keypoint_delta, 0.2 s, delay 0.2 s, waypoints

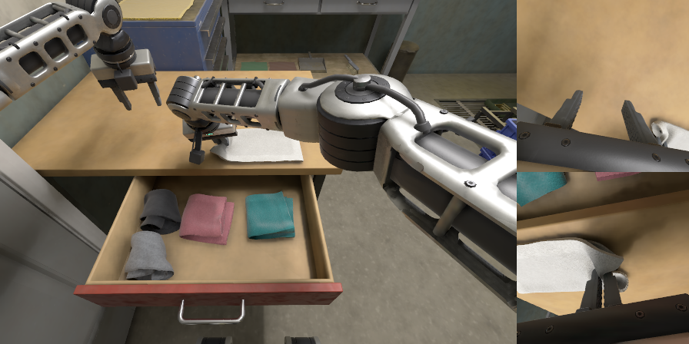R -93 402 460, 14 88 46, -99 17 -1, 5. L -286 313 505, -7 97 24, 96 0 27, 61. Base. Head 0 49. Camera 1228, 0 75 66, 100 0 0

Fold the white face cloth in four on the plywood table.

R512476506484509487492505487 L500500501500500499500500497 B500500500 E499501
